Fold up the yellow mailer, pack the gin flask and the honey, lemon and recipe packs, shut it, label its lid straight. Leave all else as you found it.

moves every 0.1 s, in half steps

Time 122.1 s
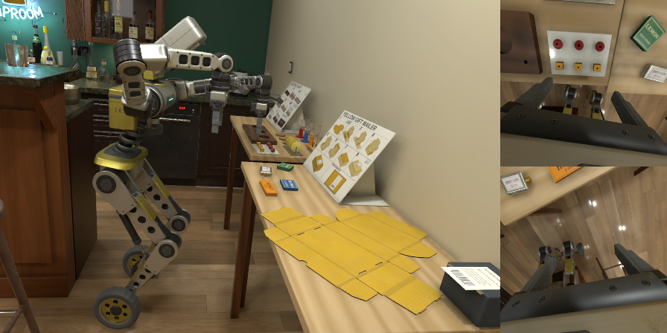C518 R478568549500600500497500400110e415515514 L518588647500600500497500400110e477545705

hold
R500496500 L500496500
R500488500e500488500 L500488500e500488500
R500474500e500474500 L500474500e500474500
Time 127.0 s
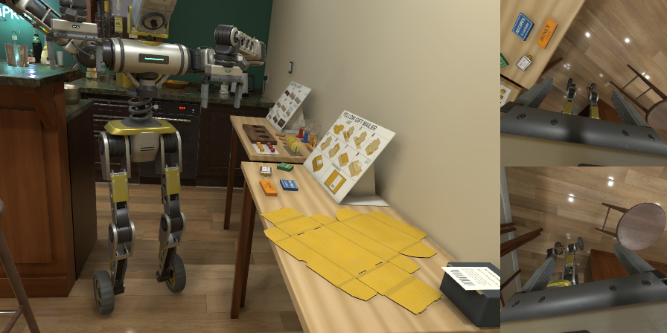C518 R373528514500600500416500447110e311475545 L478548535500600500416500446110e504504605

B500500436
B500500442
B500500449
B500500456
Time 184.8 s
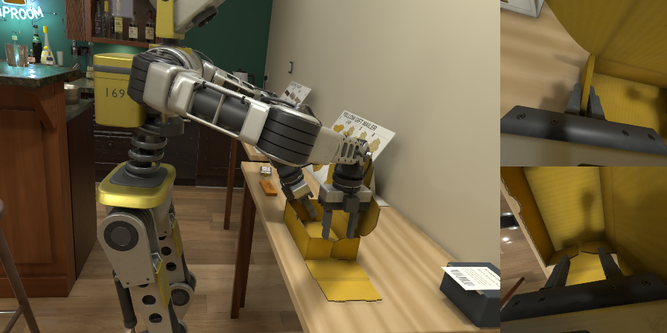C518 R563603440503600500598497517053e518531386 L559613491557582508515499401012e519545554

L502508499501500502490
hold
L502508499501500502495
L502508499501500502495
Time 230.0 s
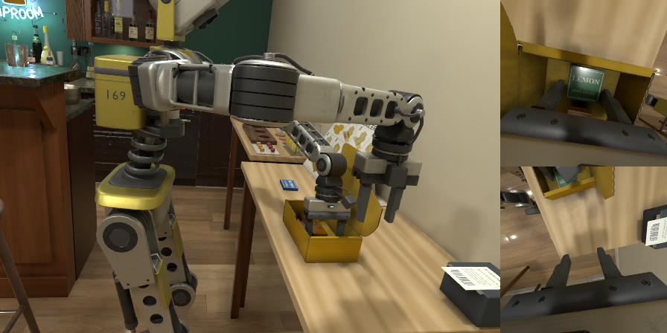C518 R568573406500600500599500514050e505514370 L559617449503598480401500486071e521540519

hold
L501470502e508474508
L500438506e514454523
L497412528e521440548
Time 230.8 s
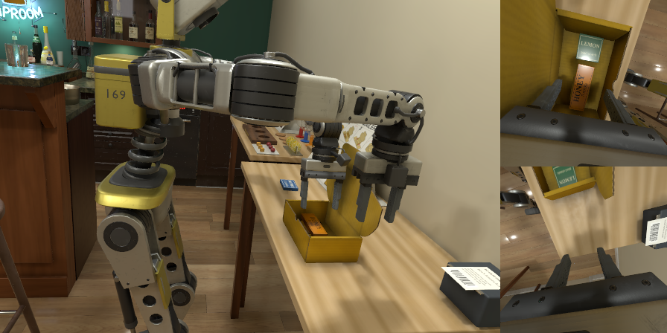C518 R568573406500600500599500514050e505513370 L556597470503598481401501487079e526523541

L480508629509502502500
L480512629509504502500e477486601
L481512631509504502500e470486597
L481512631511504503500e463492595
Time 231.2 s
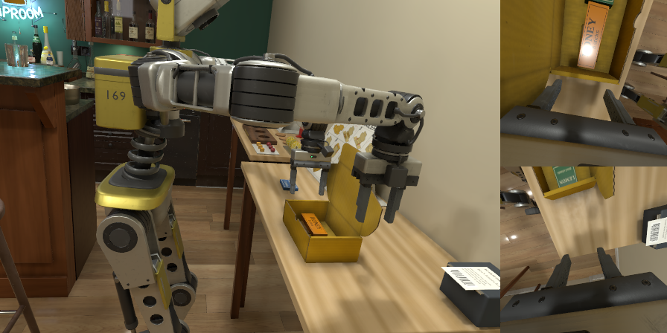C518 R568573406500600500599500514050e505514370 L552599498502599487401501489079e521521563

Re500498500 L481512631511504503500e457490586
L485512630511504501500e453492581
L489510629511502501500e448494576
L491512631509502502500e446494568
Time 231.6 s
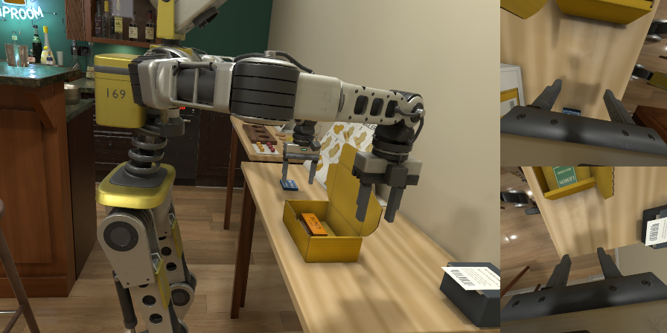C518 R568573406500600500599500514050e505513370 L549601526501600495400500492079e511519581

L495512632509504502500
L501514628
L501520622506502500500
L501532597
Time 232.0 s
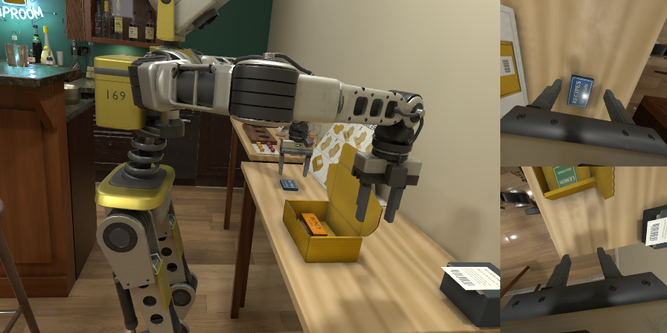C518 R568573406500600500599500514050e505514370 L549605553500600499400500494079e498520594

L501542568e485512512
L501540535
L499532513
L501518502
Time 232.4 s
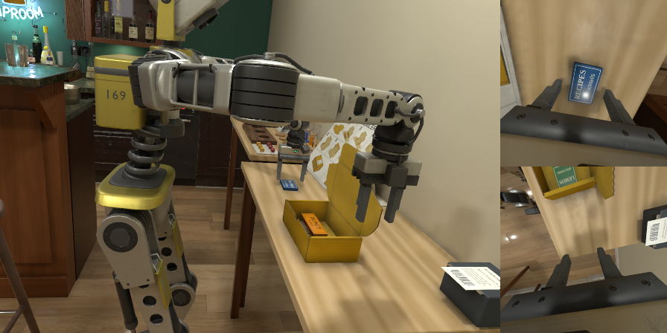C518 R568573406500600500599500514050e505513370 L549613560500600499400500494079e496522595

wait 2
L500500500
L500502500
L499516498500498500500
L499528496
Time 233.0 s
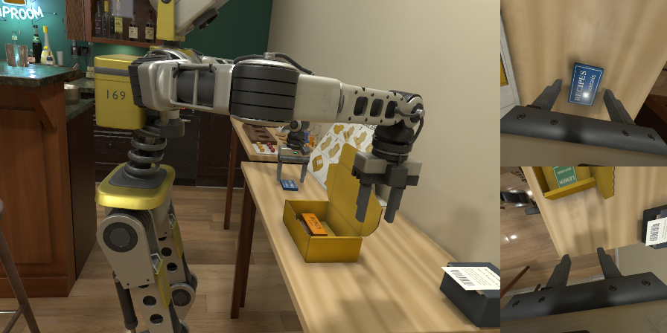C518 R568573406500600500599500514050e505513370 L549614560500600499400500493079e497523595

L499528496502498499500
L499520498
L500510500500498500500
hold
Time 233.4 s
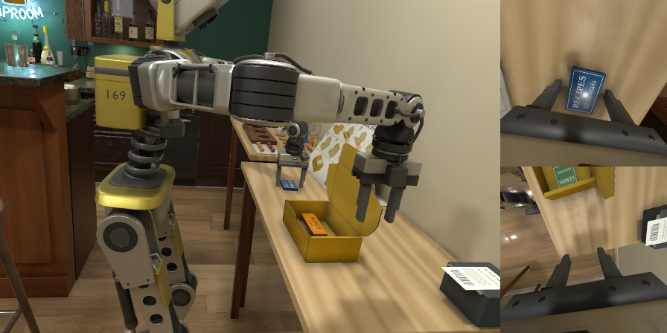C518 R568573406500600500599500514050e505513370 L549619559500600500400500492079e498526594

hold
L500498500500500500460
L500500500500500500460
L500500500500500500460
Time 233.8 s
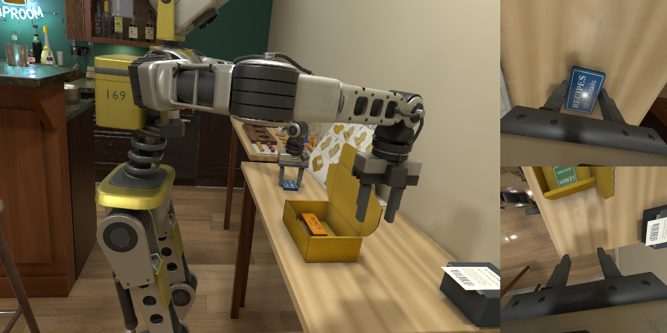C518 R568573406500600500599500514050e505513370 L549619559500600500400500492056e498526594

L500500500500500500490
L499500498500500500490
L499500498500500500490
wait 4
L500470500
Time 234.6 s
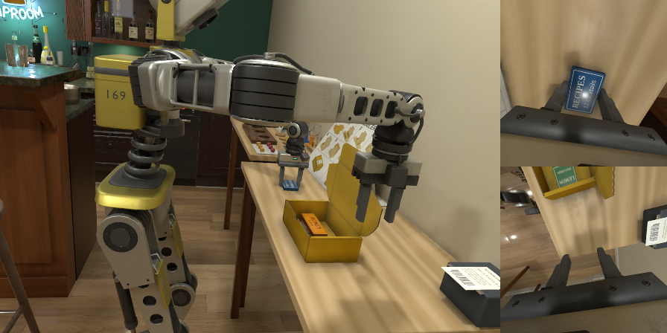C518 R568573406500600500599500514050e505513370 L548618559500600500400500492054e498526594

L501436496
Re500500500 L502408477e492458508
L500400452e503454497
L499422418e525466479
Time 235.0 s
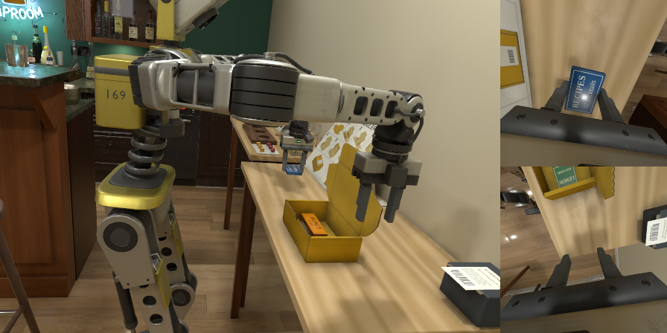C518 R568573406500600500599500514050e505513370 L549601554501600500400501492054e497518595

L499458388501498502500e549482458
L501486371501494502500e566490437
L502498367e571498423
L505502368498496501500e567506416
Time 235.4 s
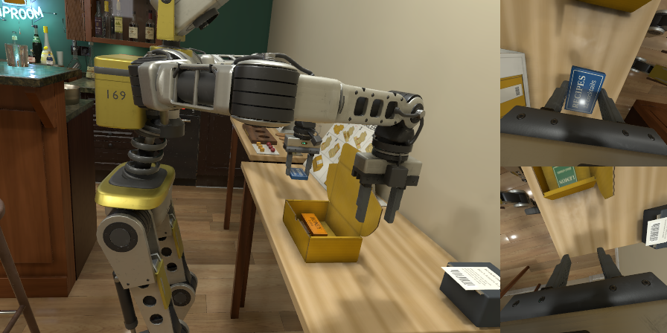C518 R568573406500600500599500514050e505513370 L549596528500600501401500489054e509515582

L509502369498494499500e561508409
L513504370e557510396
L517504369e549512390
L519502369e540514386
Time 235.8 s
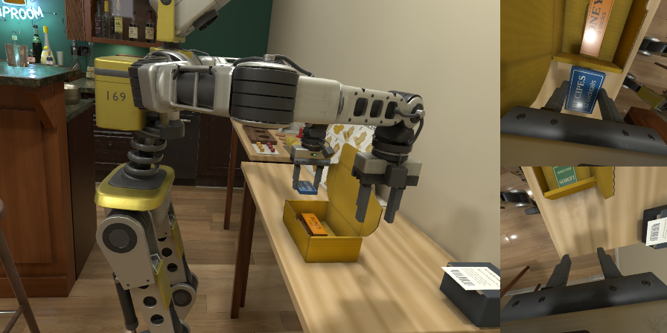C518 R568573406500600500599500514050e505514370 L552597496500600500401500486054e522517561

L519502375e530518387
L517502392e519518400
L513502416e509514417
L509502442
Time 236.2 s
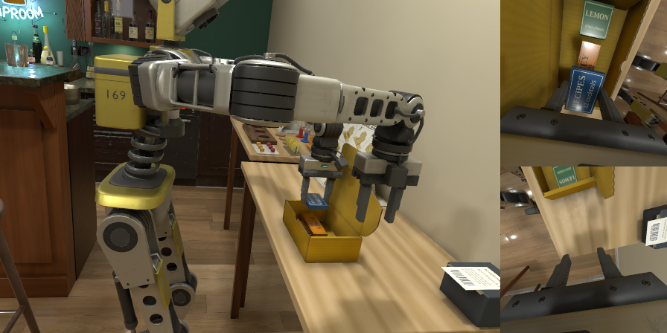C518 R568573406500600500599500514050e505513370 L555597475500600500401500487054e526521539

L507500463
L504500482500500500500
hold
L500500500
hold
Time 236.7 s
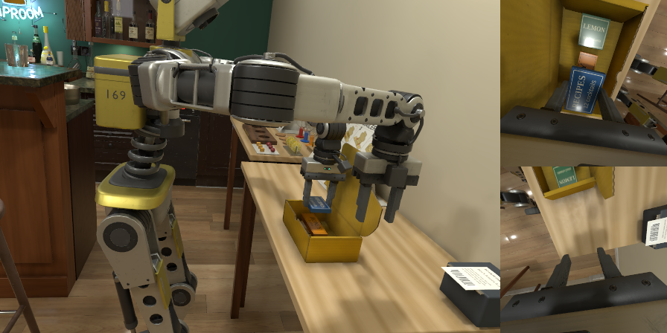C518 R568573406500600500599500514050e505513370 L555597471500600500401500486054e526522534

L502504499
L502520499
L500538500
L500546500
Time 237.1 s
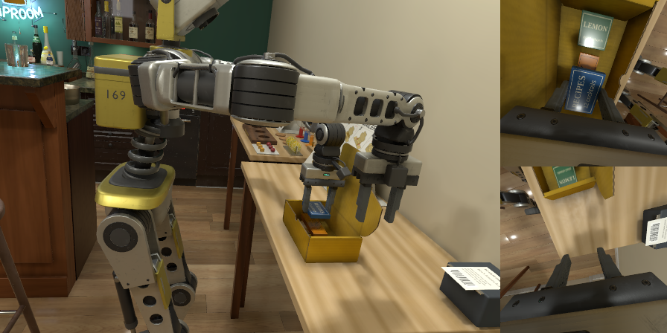C518 R568573406500600500599500514050e505513370 L555603471500600500401500486054e526524533

L500546500
L501536502
L500526500500500500514
L500514500
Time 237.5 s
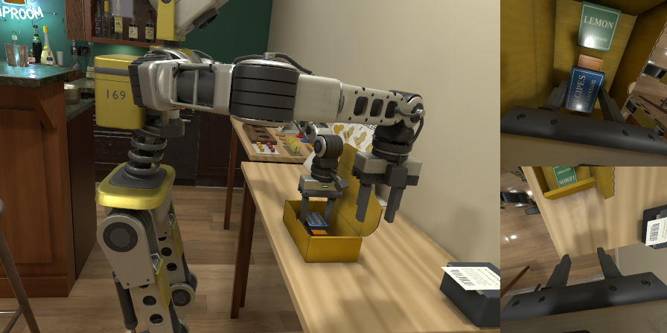C518 R568573406500600500599500514050e505513370 L556610471500600500401500486068e525530532

hold
hold
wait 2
R506496513502500501500 L500472500
R513490526 L499440504500500500482e504458515
